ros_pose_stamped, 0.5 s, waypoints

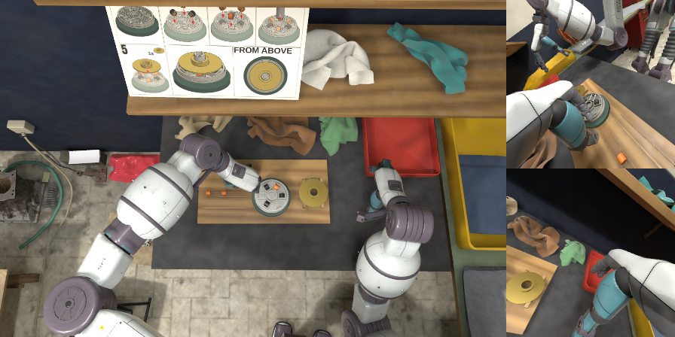R 639 11 169, 0 0 -100, 100 0 0, 119, tips 21 -14 152, 30 130 154, 6 130 155. L 593 392 98, 0 0 -100, 5 100 0, 12, tips 21 -35 153, 23 -81 154, 9 -55 93. Base. Camera 369 321 1209, 25 5 -97, 19 -98 0
right_pose: {position: {x: 0.6386, y: 0.0110, z: 0.1685}, orientation: {x: -0.707, y: -0.707, z: 0.000, w: 0.001}}
right_gripper: {position: 0.1190}
right_thumb: {thumb_x: 0.0213, thumb_y: -0.0135, thumb_z: 0.1519}
right_index: {index_x: 0.0300, index_y: 0.1296, index_z: 0.1536}
right_middle: {middle_x: 0.0057, middle_y: 0.1302, middle_z: 0.1545}
left_pose: {position: {x: 0.5932, y: 0.3915, z: 0.0982}, orientation: {x: -0.026, y: -1.000, z: 0.000, w: 0.001}}
left_gripper: {position: 0.0121}
left_thumb: {thumb_x: 0.0209, thumb_y: -0.0351, thumb_z: 0.1530}
left_index: {index_x: 0.0233, index_y: -0.0808, index_z: 0.1545}
left_middle: {middle_x: 0.0090, middle_y: -0.0545, middle_z: 0.0927}
base: {forward: 0.0000, left: 0.0000, turn_left: 0.000}

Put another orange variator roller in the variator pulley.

right_pose: {position: {x: 0.6386, y: 0.0109, z: 0.1688}, orientation: {x: -0.707, y: -0.707, z: 0.001, w: 0.000}}
left_pose: {position: {x: 0.5761, y: 0.4557, z: 0.0861}, orientation: {x: 0.081, y: -0.997, z: 0.001, w: 0.001}}
left_gripper: {position: 0.0124}
left_thumb: {thumb_x: 0.0211, thumb_y: -0.0352, thumb_z: 0.1530}
left_index: {index_x: 0.0233, index_y: -0.0810, index_z: 0.1545}
left_middle: {middle_x: 0.0089, middle_y: -0.0545, middle_z: 0.0928}
